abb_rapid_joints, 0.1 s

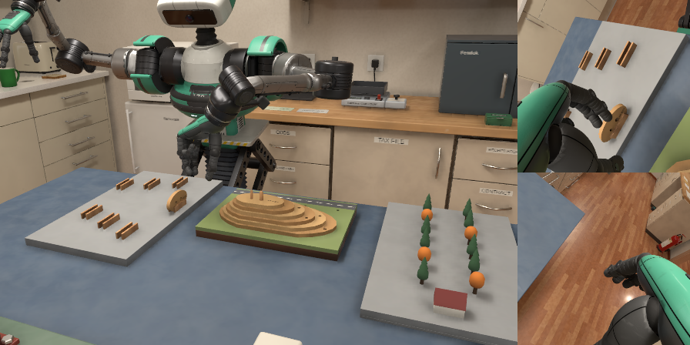R joints 120 86 -65 110 -89 97 -156, 431 -392 323, 0 -1 -100, 100 0 0, 96, tips 15 -12 123, 21 106 124, 4 106 125, -13 107 122, -28 104 102. L joints 101 55 -86 83 -57 80 90, 547 214 109, 22 -5 -97, 38 93 4, 42, tips 15 -19 124, 24 -75 126, 7 -76 125, -10 -40 66, -21 -39 60. Torso joints 199. Base. Camera 1371 673 453, -87 -34 -35, -36 93 -2
T_ROB_R: MoveAbsJ [119.5,86.0,-65.5,110.1,-89.1,96.7,-156.4], vmax, fine, tool0;
T_ROB_R: g_MoveTo 96.0;
T_ROB_R: Set_thumb [15.0,-12.0,123.1];
T_ROB_R: Set_index [21.1,105.7,124.2];
T_ROB_R: Set_middle [4.0,106.3,125.3];
T_ROB_R: Set_ring [-12.5,106.7,121.6];
T_ROB_R: Set_little [-28.1,104.4,102.2];
T_ROB_L: MoveAbsJ [101.2,54.7,-85.7,83.1,-56.5,80.3,90.2], vmax, fine, tool0;
T_ROB_L: g_MoveTo 41.8;
T_ROB_L: Set_thumb [15.1,-18.7,124.4];
T_ROB_L: Set_index [23.7,-75.3,125.6];
T_ROB_L: Set_middle [6.7,-75.6,125.3];
T_ROB_L: Set_ring [-10.0,-39.9,66.4];
T_ROB_L: Set_little [-21.4,-38.9,59.8];
Set_torso [199.4];
Set_base [0.0,0.0,0.0];

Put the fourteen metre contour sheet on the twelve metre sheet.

T_ROB_R: MoveAbsJ [119.4,86.1,-65.6,110.2,-89.1,96.5,-156.4], vmax, fine, tool0;
T_ROB_L: MoveAbsJ [98.8,53.2,-86.3,79.9,-49.8,75.9,96.7], vmax, fine, tool0;
T_ROB_L: g_MoveTo 41.7;
T_ROB_L: Set_thumb [14.7,-18.8,124.4];
T_ROB_L: Set_index [23.8,-75.9,125.6];
T_ROB_L: Set_middle [5.9,-76.4,125.4];
T_ROB_L: Set_ring [-10.1,-40.0,65.9];
T_ROB_L: Set_little [-20.6,-38.9,59.9];
Set_torso [200.5];
Set_base [0.0,-0.1,0.0];
